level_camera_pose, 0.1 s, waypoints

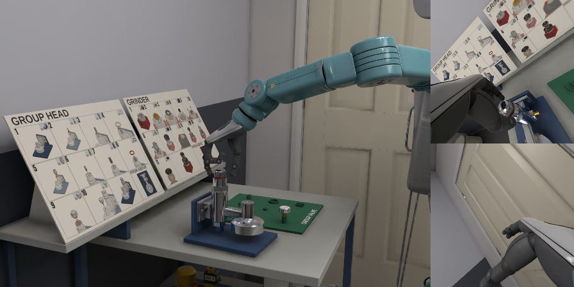R 793 123 1955, -94 1 34, 31 -32 89, 96, tips 15 -12 123, 21 106 124, 4 106 125. L 18 302 1221, 1 100 0, 98 -1 -20, 27, tips 15 -18 124, 15 -76 125, 6 -43 74. Base. Camera 485, 0 19 98, 100 -1 0
R698531739406501534531468589096t500500500i500500500m500500500 L504575555501600500598499480027t500500500i500500500m500500500 B500500500

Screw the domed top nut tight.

L504575555500600500600500508027t501500500i500501500 B500501500
